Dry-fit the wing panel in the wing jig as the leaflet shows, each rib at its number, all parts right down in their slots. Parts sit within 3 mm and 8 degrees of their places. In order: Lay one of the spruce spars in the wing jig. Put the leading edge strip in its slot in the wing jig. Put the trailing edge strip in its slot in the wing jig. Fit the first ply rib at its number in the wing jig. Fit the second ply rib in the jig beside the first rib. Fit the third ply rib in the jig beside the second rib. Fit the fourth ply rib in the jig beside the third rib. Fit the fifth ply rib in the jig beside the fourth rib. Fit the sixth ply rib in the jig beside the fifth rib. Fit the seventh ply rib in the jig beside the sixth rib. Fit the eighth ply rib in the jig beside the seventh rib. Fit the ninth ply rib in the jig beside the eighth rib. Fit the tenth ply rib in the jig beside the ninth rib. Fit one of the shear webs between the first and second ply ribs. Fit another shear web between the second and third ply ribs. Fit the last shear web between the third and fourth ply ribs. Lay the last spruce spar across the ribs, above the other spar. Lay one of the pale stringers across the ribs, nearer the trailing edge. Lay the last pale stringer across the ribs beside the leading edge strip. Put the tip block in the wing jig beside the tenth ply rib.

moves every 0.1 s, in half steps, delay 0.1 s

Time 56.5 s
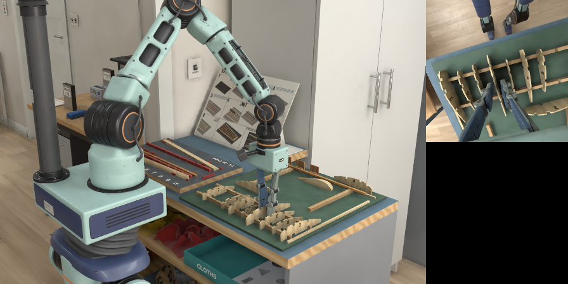C520 R538668592500600501435500576021e480534609

R500500500500500500479
R500500500
hold
hold
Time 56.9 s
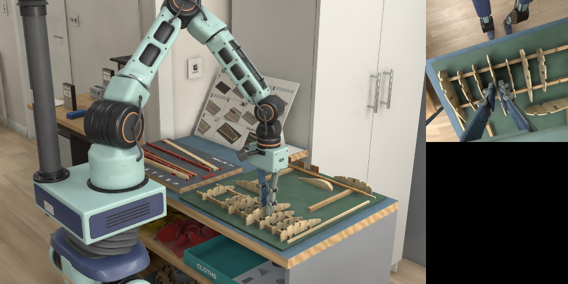C520 R538668592500600501435500576002e480535609

hold
hold
R500492500
R499480502
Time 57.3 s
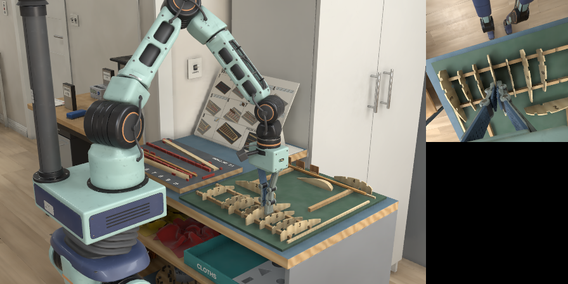C520 R538667592500600501435500576002e479534609

R499464502
R500450500e472478494
R500450500e472480494
R500466500e481486494
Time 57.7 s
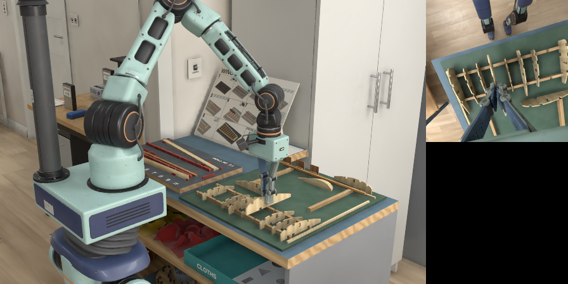C520 R537658592501600501435500576002e474530607

R501482498e490494498
R500494500
hold
hold
